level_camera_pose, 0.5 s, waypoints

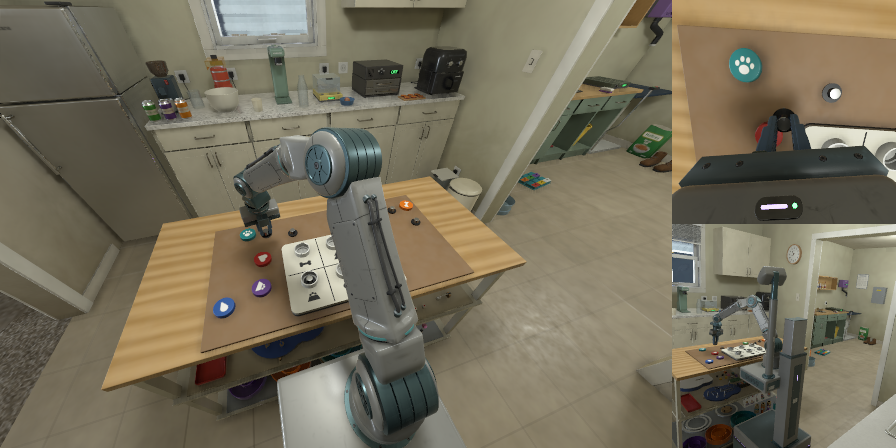R -245 554 551, -7 99 15, 90 0 43, 18. Base. Camera 650, 0 69 73, 100 0 0
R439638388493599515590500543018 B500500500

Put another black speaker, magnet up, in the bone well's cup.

R469639378491598515588501547000
